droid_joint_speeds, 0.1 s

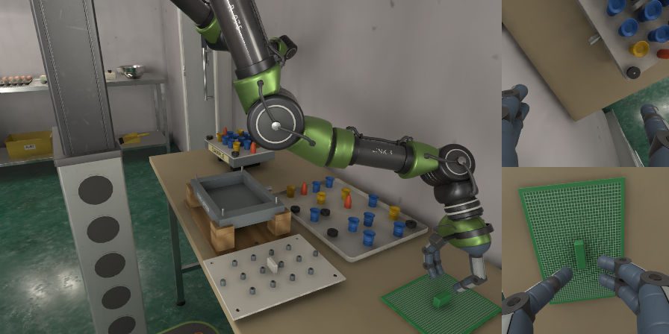R joints 31 14 67 -35 -65 -109, 477 -522 65, 1 5 -100, 3 100 5, 29, tips 0 -24 146, 12 22 147, -12 22 147. L joints 16 48 40 -35 -109 -62, 648 448 242, 0 0 -100, -77 64 1, 126, tips 0 75 145, 12 -74 147, -12 -74 147. Torso joints 845. Base. Camera -144 -789 535, 46 80 -38, 87 -50 1

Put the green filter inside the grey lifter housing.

[0.03, -0.01, 0.01, 0.01, 0.01, -0.04, 0.77, 0.000, 0.000, 0.000, 0.000, 0.000, 0.000, 0.000, 0.000, 0.000, 0.00, 0.01, -0.02, 0.00, 0.01, 0.01, 0.00, 0.000, 0.000, 0.000, 0.000, 0.000, 0.000, 0.000, 0.000, 0.000, 0.000, 0.000, 0.000, 0.00]
